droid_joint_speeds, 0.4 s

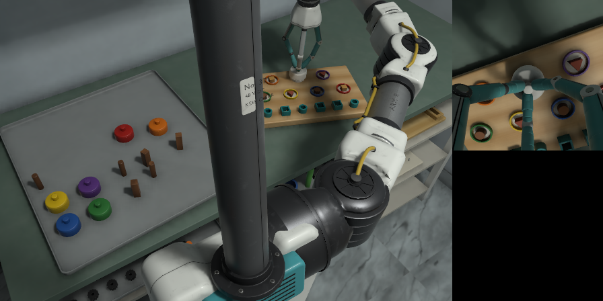R joints 102 62 -83 52 -95 98 -30, 634 -564 69, 0 0 -100, -94 -34 0, 8, tips 0 -10 199, 10 6 199, -8 5 199. Torso joints 218. Base. Camera -164 134 836, 59 -33 -74, -49 -87 0

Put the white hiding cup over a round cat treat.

[-0.04, 0.00, 0.00, 0.00, 0.01, -0.04, 0.00, 1.00, 0.000, -0.010, 0.004, 0.013, 0.011, 0.008, -0.012, 0.009, 0.007, 0.000, 0.000, 0.000, 0.000]
